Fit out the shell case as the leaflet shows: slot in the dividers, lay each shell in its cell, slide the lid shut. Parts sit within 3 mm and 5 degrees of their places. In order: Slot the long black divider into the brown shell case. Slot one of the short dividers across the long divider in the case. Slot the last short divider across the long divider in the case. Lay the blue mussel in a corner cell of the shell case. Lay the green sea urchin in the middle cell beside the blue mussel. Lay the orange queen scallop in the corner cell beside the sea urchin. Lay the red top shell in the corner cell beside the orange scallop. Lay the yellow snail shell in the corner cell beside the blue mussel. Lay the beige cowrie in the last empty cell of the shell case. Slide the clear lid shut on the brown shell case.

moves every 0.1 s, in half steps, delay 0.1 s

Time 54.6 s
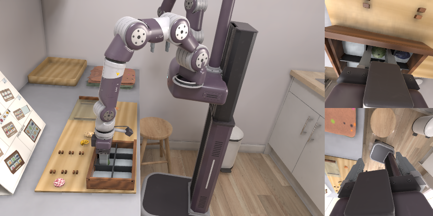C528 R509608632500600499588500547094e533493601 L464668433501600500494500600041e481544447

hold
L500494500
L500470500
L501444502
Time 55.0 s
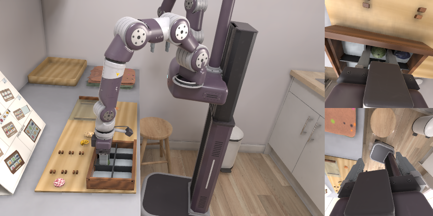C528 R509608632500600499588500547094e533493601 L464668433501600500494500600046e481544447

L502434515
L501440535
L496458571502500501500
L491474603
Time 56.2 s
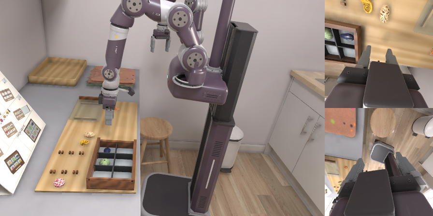C528 R509608633500600499588500547094e533493601 L458650485500600499494501600046e479525486

L492504624
L492506624
L492508624
L492508624
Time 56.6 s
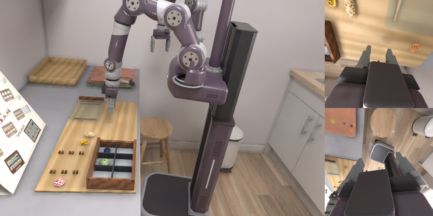C528 R509608633500600499588500547094e533493601 L456651510500600499494501600046e479527505

L492508624
L493508622
L494508608
L496506586
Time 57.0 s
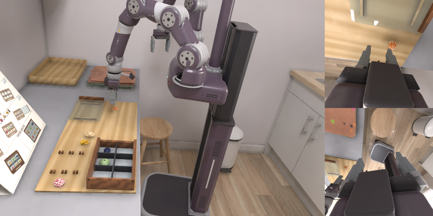C528 R509608633500600499588500547094e533493601 L453653536500600498494502600046e481532521

L497502549
hold
L502498501
hold
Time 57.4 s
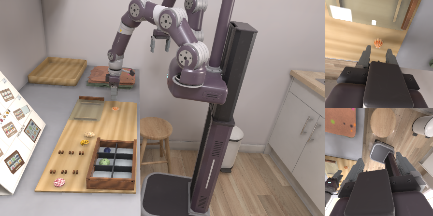C528 R509608633500600499588500547094e533493601 L452653547500600499494501600046e482536527

L502504499502500499508
L504530499
L507556498500498500500
L507568498500496500500
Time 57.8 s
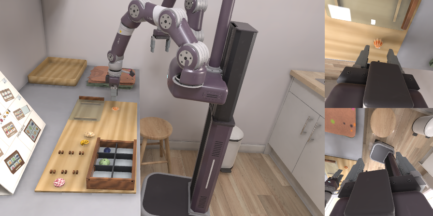C528 R509608633500600499588500547094e533493601 L453656547500600500494500600054e482538527

L505564497
L505550497
L503534497
L502518499
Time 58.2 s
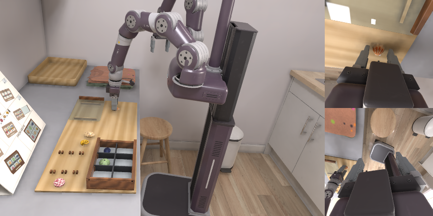C528 R509608633500600499588500547094e533493601 L453669547501600500493500600054e479549530

hold
hold
L501498498502500501483
hold
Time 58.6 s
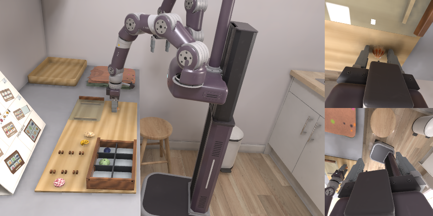C528 R509608633500600499588500547094e533493601 L454672547501600500493500600054e479551530

hold
hold
L502494499
L502472499
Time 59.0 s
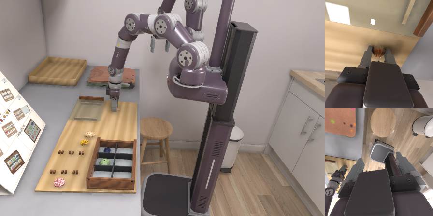C528 R509608633500600499588500547094e533493601 L453672547500600501493500600039e479551530

L503446497
L502432492
L503434482
L505448448
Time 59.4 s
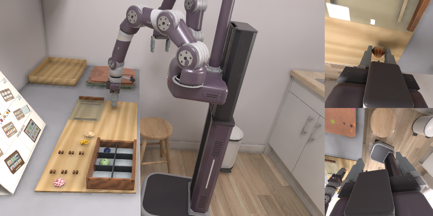C528 R509608633500600499588500547094e533493601 L454661547500600501493499600039e480542528

L506464413498500499500
L508474390
L508476382
L511478381
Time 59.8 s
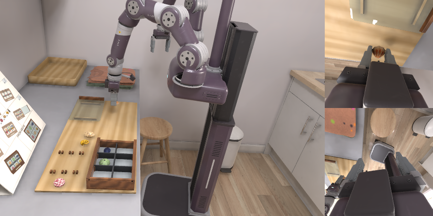C528 R509608633500600499588500547094e533493601 L455653529500600501493499600039e481532518

L511480381
L511486381498500501500
L511494381
L509500380
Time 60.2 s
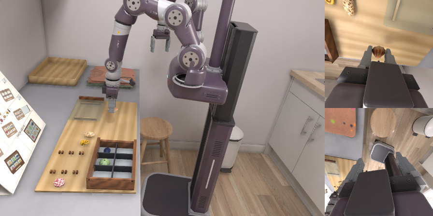C528 R509608633500600499588500547094e533493601 L457650505500600501493499600039e480526502

L509506378
L509508378
L509510380
L511510381
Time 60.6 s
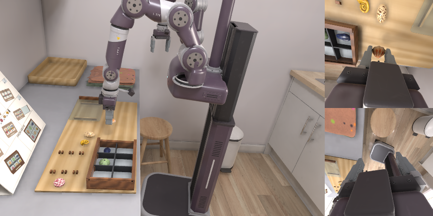C528 R509608633500600499588500547094e533493601 L459651480500600502493498600039e479526484

L511508379496500499500
L511508379
L511508381
L508508382
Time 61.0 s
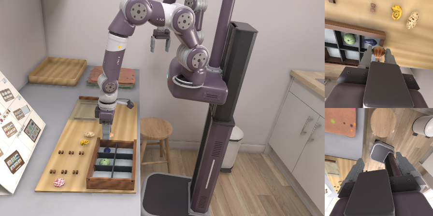C528 R509608632500600499588500547094e533493601 L461653456500600501493499600039e481528466

L507508386
L510510399496500499500
L508510413494502498500
L506510423492502500500
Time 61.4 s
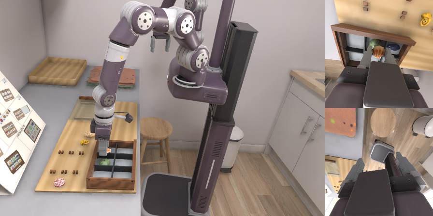C528 R509608632500600499588500547094e533493601 L463655434500600501493499600039e485532452

L505510427492500500500
L506510431492500498500
L506510439492500498500
L504504462
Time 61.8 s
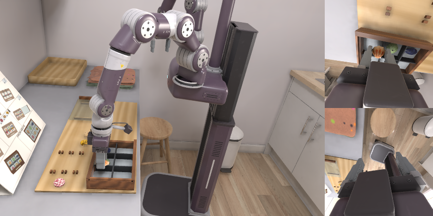C528 R509608632500600499588500547094e533493601 L464657420501600497494503600039e487537444

hold
hold
hold
hold
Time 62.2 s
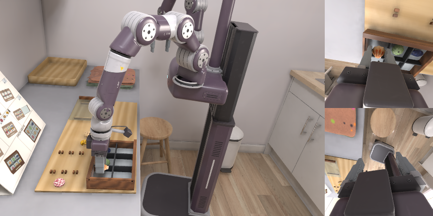C528 R509608632500600499588500547094e533493601 L464658416501600495494505600039e487538442

L502516499
L502534499501502498500
L502546499
L501544498
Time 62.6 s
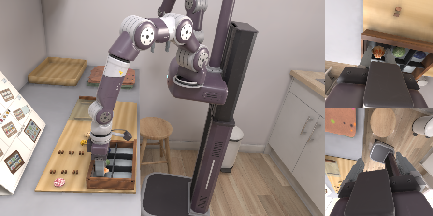C528 R509608632500600499588500547094e533493601 L465663416502600495495505600039e487541441

L502534499
L502520499
L502508501
hold
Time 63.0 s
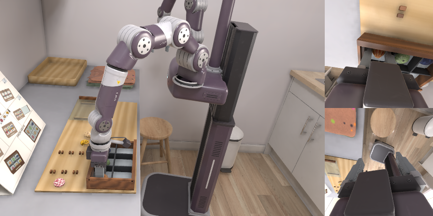C528 R509608632500600499588500547094e533493601 L465669416502600495495505600039e485548439

hold
hold
L500500500
hold
hold
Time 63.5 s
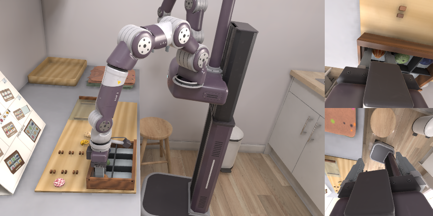C528 R509608632500600499588500547094e533493601 L464669416502600495495505600039e485548439

hold
L502498501
hold
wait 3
L500498500500500500503
